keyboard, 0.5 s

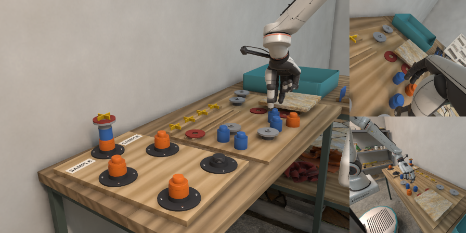R 362 409 1265, -3 100 -1, 49 2 87, 80, tips 22 16 177, 34 117 178, 9 117 178, -14 57 94, -31 56 84. Base. Camera 1355, -1 34 94, 100 4 0

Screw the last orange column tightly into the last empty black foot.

> d77 f29 w30 e5
